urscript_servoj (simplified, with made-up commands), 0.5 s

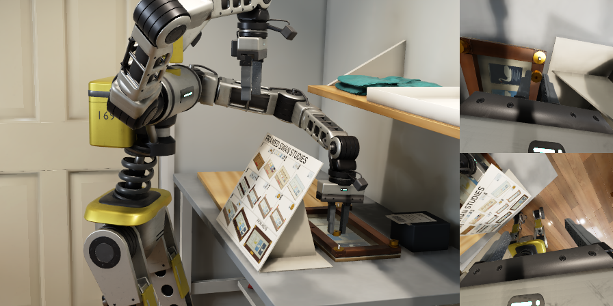R joints 147 43 -106 113 -44 97 -113, 303 -157 435, 0 0 -100, 0 -100 0, 110. L joints 80 16 -98 72 -92 75 -11, 499 45 74, -3 -6 -100, -92 -39 5, 21. Torso joints 450. Base. Camera 577 -1622 600, -21 96 -20, 98 22 3
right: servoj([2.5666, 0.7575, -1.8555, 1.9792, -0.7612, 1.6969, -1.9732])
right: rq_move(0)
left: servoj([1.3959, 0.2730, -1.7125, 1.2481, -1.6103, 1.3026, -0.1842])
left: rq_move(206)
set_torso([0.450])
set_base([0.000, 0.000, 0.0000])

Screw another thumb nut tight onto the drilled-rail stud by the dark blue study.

right: servoj([2.5663, 0.7586, -1.8555, 1.9795, -0.7611, 1.6967, -1.9736])
left: servoj([1.4110, 0.2108, -1.7404, 1.2237, -1.6521, 1.3201, -0.1307])
left: rq_move(226)
set_base([0.000, 0.000, -0.0001])
